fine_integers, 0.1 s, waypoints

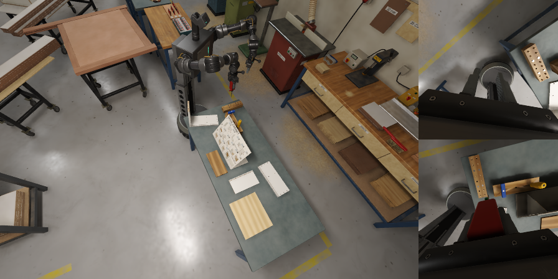R 489 -84 416, 6 5 -100, 82 -57 2, 42. L 500 301 313, 0 0 -100, 8 -100 0, 35. Base. Camera 869 -1242 1575, -21 43 -88, 86 50 4
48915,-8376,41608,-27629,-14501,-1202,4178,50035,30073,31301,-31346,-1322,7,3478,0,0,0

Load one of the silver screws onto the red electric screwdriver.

47230,-4439,30755,-27698,-14409,-1105,3227,50156,29960,31276,-31346,-1322,9,3478,-2,0,0
